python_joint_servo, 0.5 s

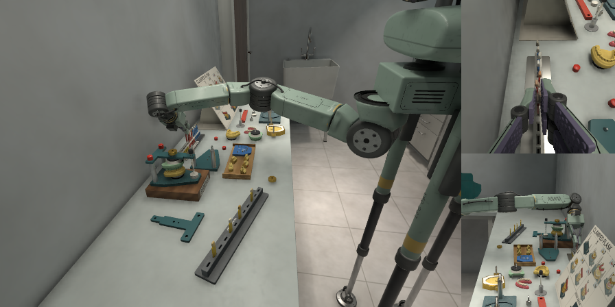R joints 27 102 -102 55 -119 105 108, 906 -180 110, 5 -74 -67, -100 -6 -1, 6. Torso joints 592. Base. Camera 427 691 503, 26 -84 -48, -96 -27 -5
arm.servo_j([0.473, 1.784, -1.775, 0.968, -2.069, 1.834, 1.886])
arm.gripper.move(0.006)
torso.move(0.592)
base.move(0.000, 0.000, 0.000)

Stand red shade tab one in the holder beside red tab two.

arm.servo_j([0.475, 1.776, -1.777, 0.977, -2.070, 1.830, 1.896])
arm.gripper.move(0.000)
